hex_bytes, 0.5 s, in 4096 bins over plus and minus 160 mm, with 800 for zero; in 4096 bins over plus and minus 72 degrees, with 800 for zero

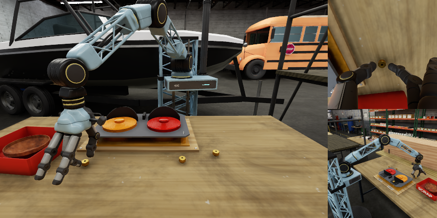R -276 321 476, 0 100 -1, -30 -1 -95, 31, tips 0 -28 176, 30 122 159, 0 26 178, -30 124 157. Base. Camera 341, 0 31 95, 100 1 0

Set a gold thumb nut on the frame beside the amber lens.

7FA7F88828047FF7F7CF88008197FF8008008008007EC806800800800800800800
